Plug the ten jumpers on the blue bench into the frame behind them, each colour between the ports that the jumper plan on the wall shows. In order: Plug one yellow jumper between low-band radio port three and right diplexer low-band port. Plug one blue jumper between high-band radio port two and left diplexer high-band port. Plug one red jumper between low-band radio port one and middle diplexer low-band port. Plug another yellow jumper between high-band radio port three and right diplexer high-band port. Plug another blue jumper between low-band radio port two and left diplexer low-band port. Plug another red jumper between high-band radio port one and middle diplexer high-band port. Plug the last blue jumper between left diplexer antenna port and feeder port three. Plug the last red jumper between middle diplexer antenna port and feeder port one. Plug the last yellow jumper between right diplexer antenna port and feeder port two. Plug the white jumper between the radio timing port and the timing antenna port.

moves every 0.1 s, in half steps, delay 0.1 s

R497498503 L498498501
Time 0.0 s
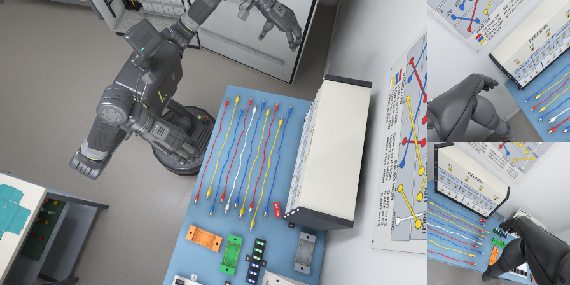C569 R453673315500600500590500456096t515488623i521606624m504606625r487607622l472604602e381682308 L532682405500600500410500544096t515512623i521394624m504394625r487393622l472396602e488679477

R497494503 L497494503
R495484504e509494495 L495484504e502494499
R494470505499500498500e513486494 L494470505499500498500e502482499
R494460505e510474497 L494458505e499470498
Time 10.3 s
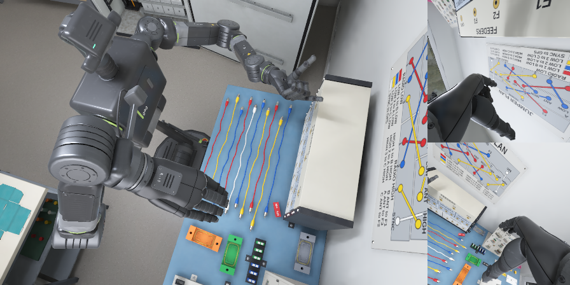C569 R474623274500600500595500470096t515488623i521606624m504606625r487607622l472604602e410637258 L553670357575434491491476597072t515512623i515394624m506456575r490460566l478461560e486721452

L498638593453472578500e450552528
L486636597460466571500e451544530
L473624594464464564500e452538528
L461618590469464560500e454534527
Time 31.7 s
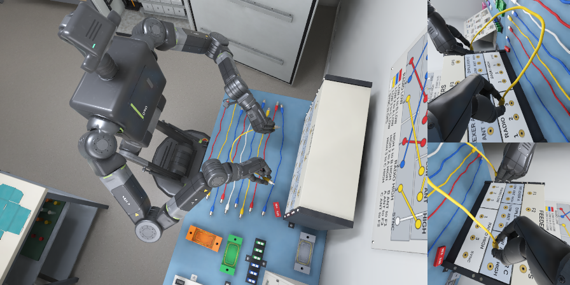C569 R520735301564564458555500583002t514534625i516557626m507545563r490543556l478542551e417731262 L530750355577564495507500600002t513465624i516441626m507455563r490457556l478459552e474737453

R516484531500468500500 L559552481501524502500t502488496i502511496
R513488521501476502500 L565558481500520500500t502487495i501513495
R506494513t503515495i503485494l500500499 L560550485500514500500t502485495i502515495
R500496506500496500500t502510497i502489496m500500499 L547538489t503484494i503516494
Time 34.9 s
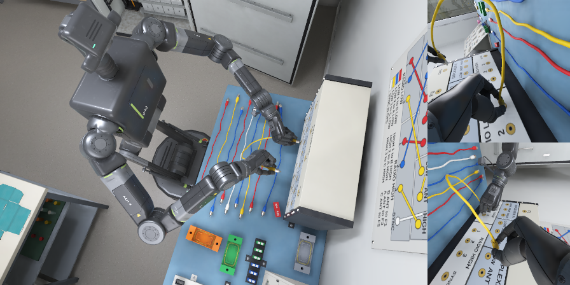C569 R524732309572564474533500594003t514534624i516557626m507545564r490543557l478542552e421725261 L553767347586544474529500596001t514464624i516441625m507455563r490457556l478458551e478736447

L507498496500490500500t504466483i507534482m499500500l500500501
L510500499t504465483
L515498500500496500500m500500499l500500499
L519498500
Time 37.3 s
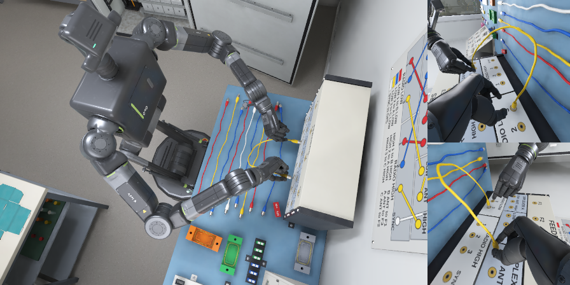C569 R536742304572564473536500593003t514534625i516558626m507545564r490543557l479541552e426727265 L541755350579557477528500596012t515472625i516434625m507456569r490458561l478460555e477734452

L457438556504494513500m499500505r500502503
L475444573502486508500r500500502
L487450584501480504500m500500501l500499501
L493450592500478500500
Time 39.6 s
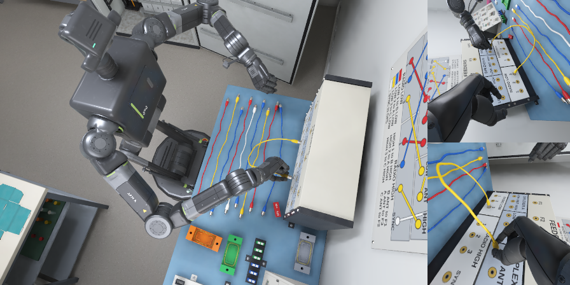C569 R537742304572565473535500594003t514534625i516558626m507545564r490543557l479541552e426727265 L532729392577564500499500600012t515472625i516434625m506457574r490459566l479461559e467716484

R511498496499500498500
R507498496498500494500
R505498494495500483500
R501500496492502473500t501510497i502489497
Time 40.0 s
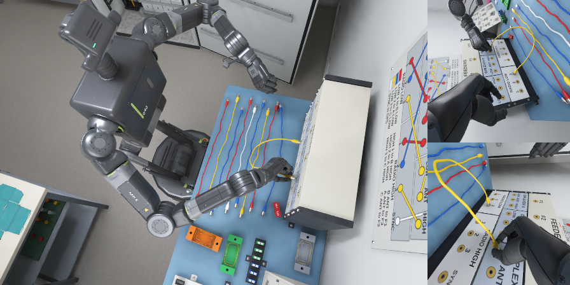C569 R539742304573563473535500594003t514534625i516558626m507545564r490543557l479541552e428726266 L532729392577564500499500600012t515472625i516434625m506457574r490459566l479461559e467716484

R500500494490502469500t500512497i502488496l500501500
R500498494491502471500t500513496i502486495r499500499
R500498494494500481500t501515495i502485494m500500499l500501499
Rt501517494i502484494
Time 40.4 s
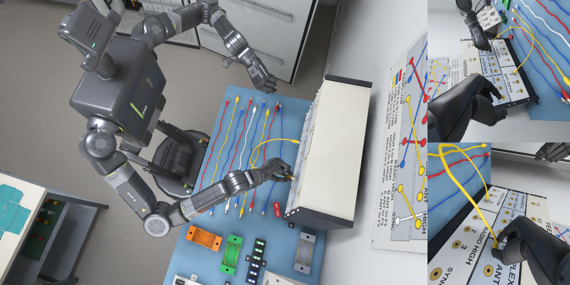C569 R540742303583546469535499594002t514534625i517557626m507545564r490543557l478542552e422732266 L532729392577564500499500600012t515472625i516434625m506457574r490459566l479461559e467716484

Rt502519494i503483494r500500499
Rt502518494
Ri502482493
hold
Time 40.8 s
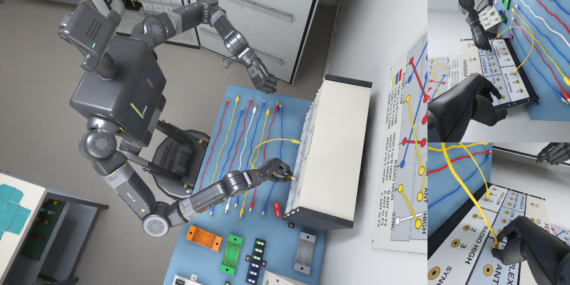C569 R540742303584544469535499594002t514535625i519557626m507545563r490543556l478542551e422732266 L532729392577564500499500600012t515472625i516434625m506457574r490459566l479461559e467716484

hold
R505494494t504527488i504473487m500500501l500499501
R508494491t506536482i506465480
R513494488i507464480
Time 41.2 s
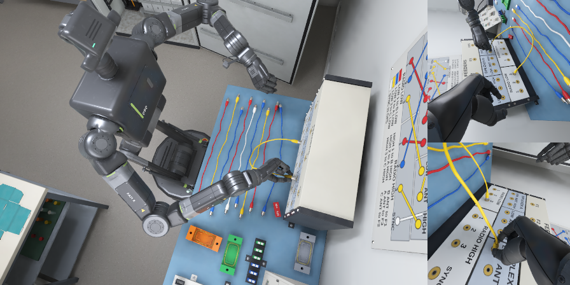C569 R540742303584544469535499594001t513535624i517557626m507545563r490543556l478542551e422732266 L532729392577564500499500600012t515472625i516434625m506457574r490459566l479461559e467716484

R518494484499500498500m500500499l501501500
R520494483t507536482
R520496483
R520496483
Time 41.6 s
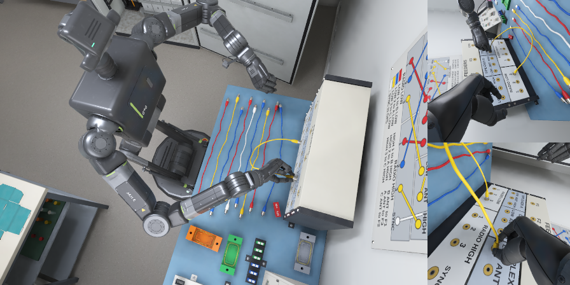C569 R541742303584545470534499594000t513536624i516557626m507545563r490543556l478542551e423731266 L532729392577564500499500600012t515472625i516434625m506457574r490459566l479461559e467716484

hold
hold
hold
R514496485
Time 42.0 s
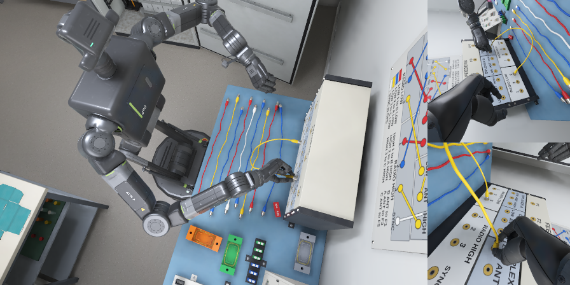C569 R541742303584545470534499594000t513536624i516557626m507545563r490543556l478542551e423730266 L531729392577564500499500600012t515472625i516434625m506457574r490459566l479461559e467716484

R509496489t504528488i505471486
R505496494t501510497i501490496
R499496498t500499500i500501500
R497496499t500499500i500501500
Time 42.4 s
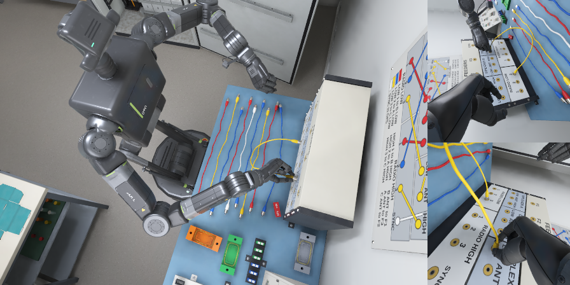C569 R541742303584544470534499594002t513534624i516558626m507545563r490543556l478542551e423731266 L532729392577564500499500600012t515472625i516434625m506457574r490459566l479461559e467716484

R496494499502500499500t500499500i500501500
R484484503502498506500t500498500i500501500
R470472505504498511500i500502500
R455460510505498515500t501495500i499506499m500499504r500498503l500498502
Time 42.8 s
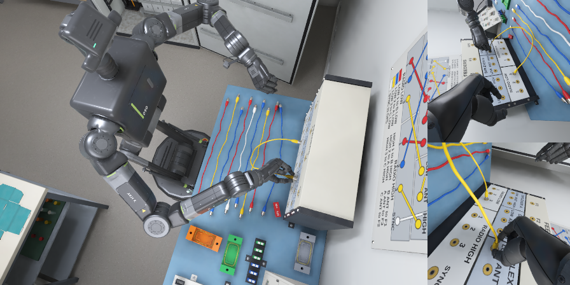C569 R540741303584546470534499594005t513533624i516560626m507545563r490543556l478542551e422731265 L533729391577564500499500600012t515472625i516434625m506457574r490459566l479461559e467716484

R444456509505502517500t502497500i499505499r500497504l500499503
R441468500505512515500m500499508r500500505l501498505
R444488488505524509500m500500505r500500504l500499504 Lt500499500i499501500
R448506481504534505500m500501504r500500502l500500503 L498498501500498500500t501495499i500503499
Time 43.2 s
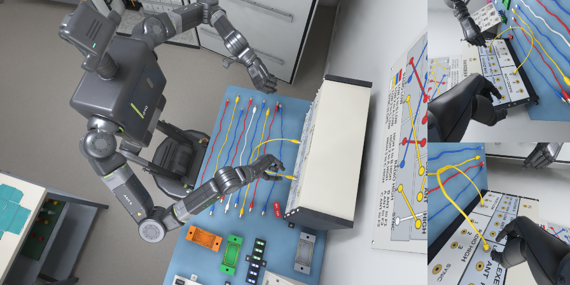C569 R530734304578555470537500593011t515529624i516565625m507544568r490541560l478540554e420728262 L532729392577564500499500600012t515472625i516434625m506457574r490459566l479461559e467716484

R452514473503538501500m500500502r500500502l500500502 L496500501500494500500t501499500i500501500
R453518471502540499500m499500502r500500502 L495506506500484500500
R453518471502540499500m499500502r500500502l501500501 L494514508500476500500
R453516471502540499500m500500502r500500502l501500501 L493518511500468500500t500501500
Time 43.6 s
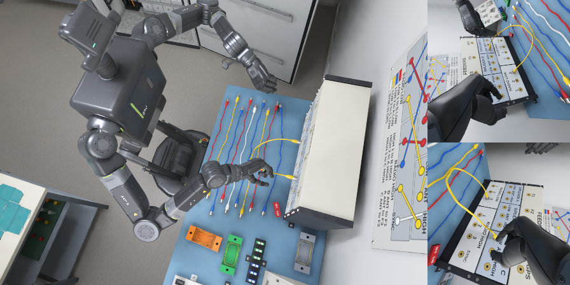C569 R519737299566558453559498581011t515529624i516565625m506544572r490541563l478540558e413734263 L532730392576564504494500600010t515470624i516435625m506457574r490459566l479461559e467717483

R453518471502540499500 L493520513500462500500
R456518472500538500500r500499501l500499501 L493520513502460499500
R455518470501538502500r500499501 L494522514502460499500
R455518470503540501500 L494520514500460500500
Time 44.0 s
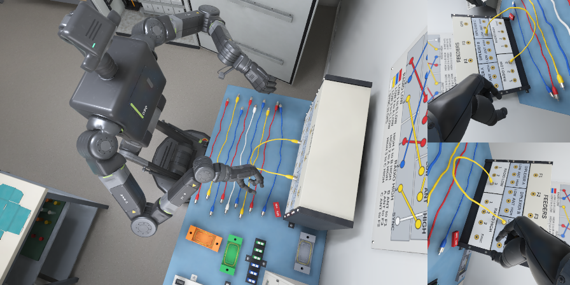C569 R508741291549558435581497558011t515529624i515566625m506544574r490540566l479539559e406742268 L531735396572564526466500594011t515471624i516435625m506457574r490459566l479461559e467727476

R455518470503540501500 L494522514500460500500
R455518470500540500500 L496522514502460499500
R457518470500540500500 L496520514502462499500
R457520472501538502500 L496520514500462500500
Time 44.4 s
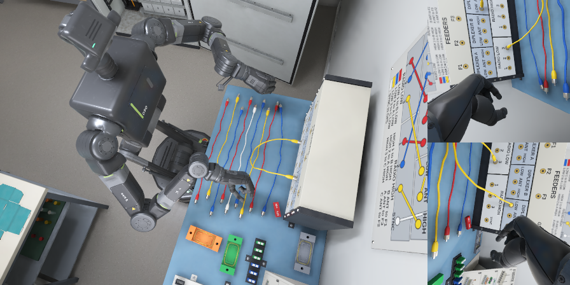C569 R498745284528560425595496532011t515529624i515566625m507544574r490540566l478539560e403748273 L530740400561564546440500580011t515471624i516435625m506457574r490459566l479461559e468734467

R459520471503538501500 L496522514500460500500
R472522471503538501500 L496522514500460500500
R491528471503538501500 L497522516502462499500
R528538476503534501500 L498522515502462499500
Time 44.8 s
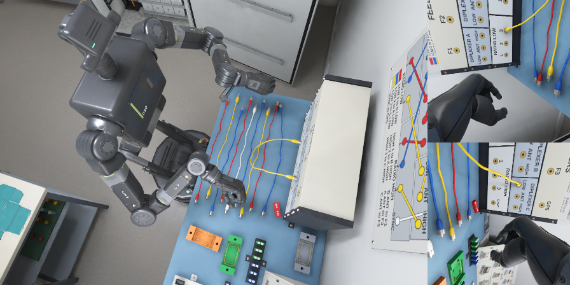C569 R490749278509561421600497509011t515529624i515566625m506544574r490540566l478539560e402750276 L529744403548565559422500563011t515471624i516435625m506457574r490459566l479461559e468738461

R565548481503530501500 L500522515500460500500
R588554485503526503500 L507526510500462500500
R594556487503526503500 L518536503500462500500
R591556490503524501500 L538550488500462500500
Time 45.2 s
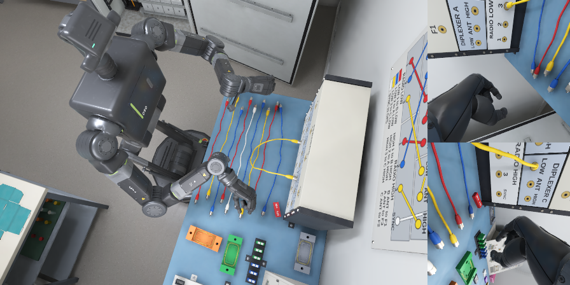C569 R503761274487563423599499483011t515529624i515566625m506544574r490540566l478539560e418751288 L529750407527564571407500536011t515471624i516435625m506457574r490459566l479461559e469743449

R583552497503520501500 L557562474500464500500
R564542511502512499500 L566570462502466499500
R545532523 L565570459502468499500
R524520524501500497500 L547558458499478498500
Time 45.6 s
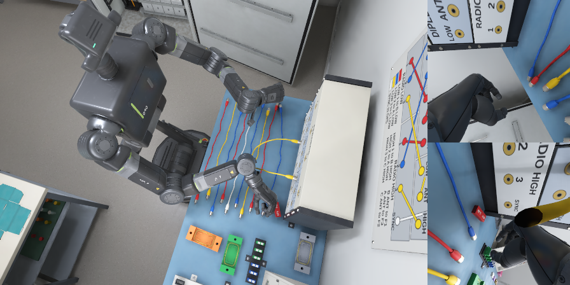C569 R518771274476564427595500470011t515529624i515566625m506544574r490540566l478539560e431747298 L540764401507564577400499510011t515471624i516435625m506457574r490459566l479461559e473744430

R512510517 L528546457497488499500
R502502508 L512530465
L502516474
R498498501500500500500 L500506487499500498500
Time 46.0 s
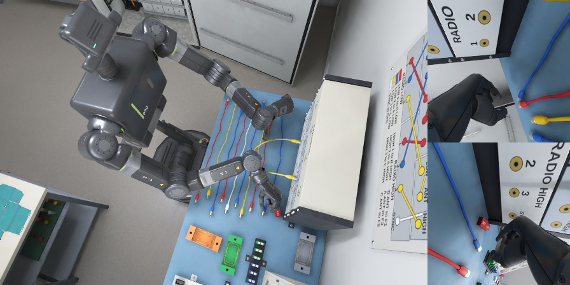C569 R521774277477564427595500470011t515529624i515566625m506544574r490540566l478539560e433746300 L546773394500564577400500501011t515471624i516435625m506457574r490459566l479461559e474743420

hold
L498498501500500500500
L498498501
hold
hold
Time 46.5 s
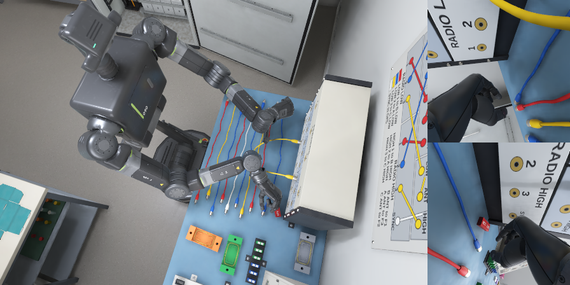C569 R521774277477564427595500470011t515529624i515566625m506544574r490540566l478539560e433746300 L546774393500564577400500501011t515471624i516435625m506457574r490459566l479461559e474743419

R494508502499504498500
R490520503499510496500
R487532504498514494500
R487536504498516492500
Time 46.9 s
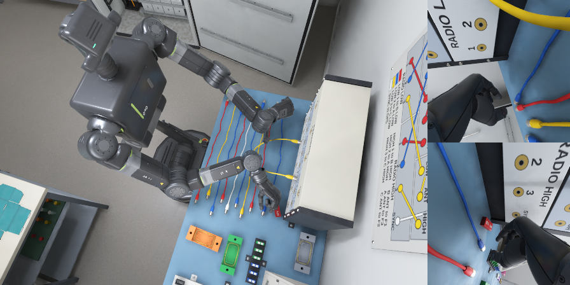C569 R520777278475564428594498466011t515529624i515566625m506544574r490540566l478539560e433747301 L546774393501564577400500501011t515471624i516435625m506457574r490459566l479461559e474743419

R489536504498512494500
R494530502
R498522501
R498514501
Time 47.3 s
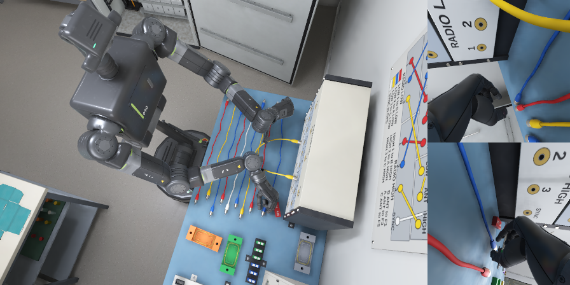C569 R518784278472564429591495459011t515529624i515566625m506544574r490540566l478539560e433747305 L546774393501564577400500501011t515471624i516435625m506457574r490459566l479461559e474743419

R498506501
hold
R497502499
Rt502502500i499497500
Rt502505500i500495500
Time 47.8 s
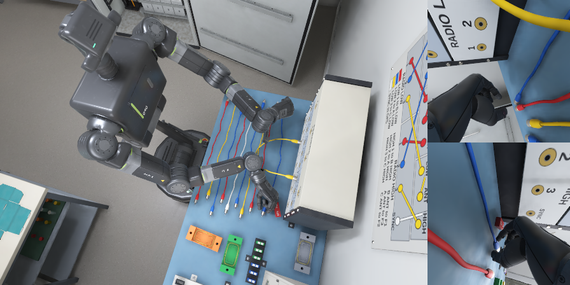C569 R518785278472564429591495459011t513529624i515565625m507544574r490540566l478539560e433747305 L546774393501564577400500501011t515471624i516435625m506457574r490459566l479461559e474743419

Ri500495500
Rt503505500i501494500
Rt502505500i501494500
Rt502505500i501493499
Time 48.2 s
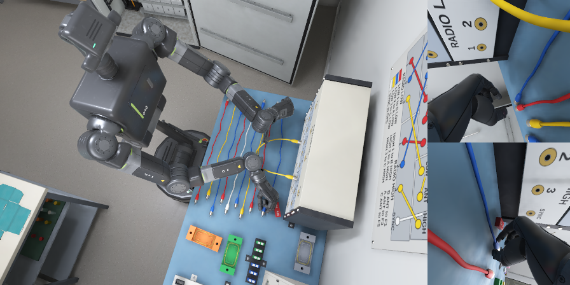C569 R518785278472564429591495459005t513533624i515562626m507544574r490540566l478539560e433747305 L546774393501564577400500501011t515471624i516435625m506457574r490459566l479461559e474743419

Rt502501500i501495499
Rt502505498i501492497m500500499r500500499l501500499
Rt503510497i502488496m500500497r500500497l501500497
Rt503512496i502487495
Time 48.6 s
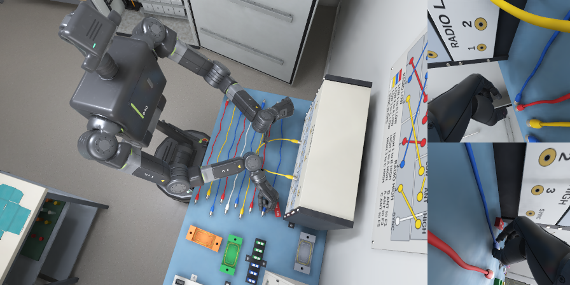C569 R519785278472564429591494459003t513534625i515559626m507544574r490540566l479539559e433747305 L546774393501564577400500501011t515471624i516435625m506457574r490459566l479461559e474743419

Rm500500497r500500497l501500497
Ri502487496m500500497r500500497
Rm500500497r500500497l501501498
Rm500500497r500500497l500500498
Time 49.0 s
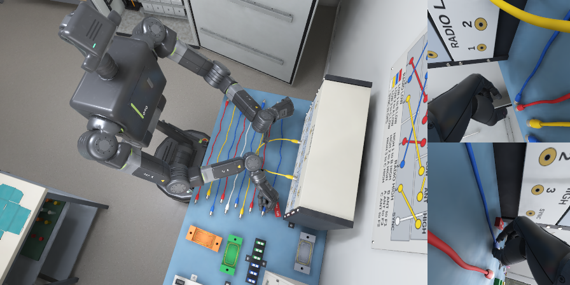C569 R518785278472564429591494459001t514535624i516559626m507544569r490540561l479539555e433747305 L546774393501564577400500501011t515471624i516435625m506457574r490459566l479461559e474743419

hold
R496500499m500500497r500501497l500500498 L497498497
R494488495 L496498487
R493476490m500500497l500501499 L492496473
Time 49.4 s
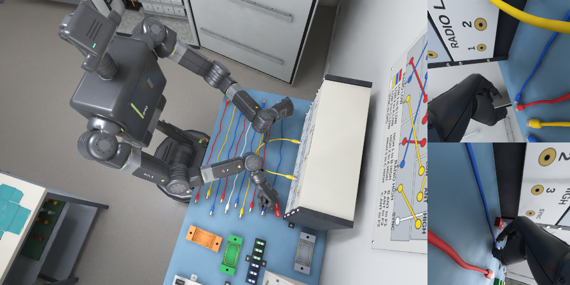C569 R518785278472564429591495459002t514535624i516558626m507544566r490541558l479539553e432748305 L546774392500564577400500501011t515471624i516435625m506457574r490459566l479461559e474742418

R493466479t501510497i502489496m500500497r499501499l500501499 L487496460
R491464471t501506499i501493498m500501498l500501499 L485498452
R489470459t501505499i501494498m500500501r500502500l500501500 L487498458
R487480454t501506498m500500502r500501501l500501501e489496464 L490496468
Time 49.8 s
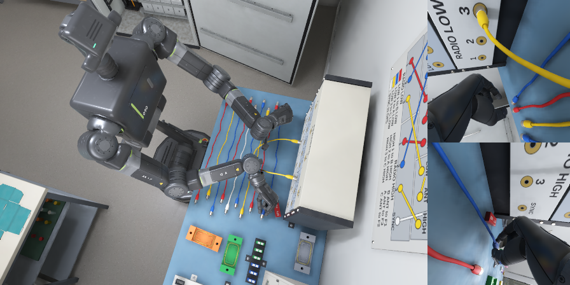C569 R517778272472564429591495459003t514534625i516558626m507545563r490542557l478541552e431748300 L543774383500564577400500501011t515471624i516435625m506457574r490459566l479461559e473741411

R487488458t501507498m500500503r500500502 L495496483
R490488468l501500501
R495492483
hold
